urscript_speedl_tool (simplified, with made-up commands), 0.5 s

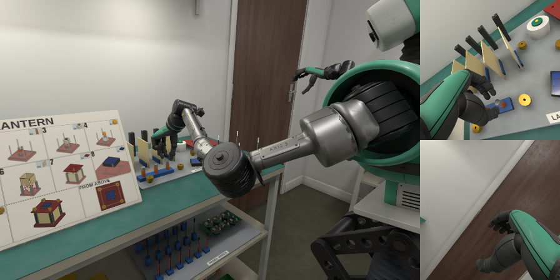R 445 85 1214, -40 77 50, -48 -64 59, 71, tips 15 4 125, 21 90 125, 4 90 125, -12 90 122, -27 91 109. L -149 337 845, 0 100 0, 78 0 -63, 22, tips 15 -28 124, 24 -65 125, 6 -65 125, -10 -40 67, -21 -39 59. Base. Camera 416, 1 30 95, 100 -4 0

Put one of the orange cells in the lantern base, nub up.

right: speedl(in_tool([0.000, 0.000, 0.000, 0.00, 0.00, 0.00]), a=5)
right: rq_move(65)
right: set_thumb([0.000, 0.000, 0.000])
right: set_index([0.000, 0.000, 0.000])
right: set_middle([0.000, 0.000, 0.000])
right: set_ring([0.000, 0.000, 0.000])
right: set_little([0.000, 0.000, 0.000])
left: speedl(in_tool([0.001, 0.000, 0.038, -0.01, 0.00, 0.00]), a=5)
left: rq_move(206)
left: set_thumb([0.000, -0.006, 0.000])
left: set_index([0.000, 0.005, -0.001])
left: set_middle([0.000, 0.006, 0.000])
left: set_ring([0.000, 0.000, 0.000])
left: set_little([0.000, 0.000, 0.000])
set_base([0.000, 0.000, 0.000])
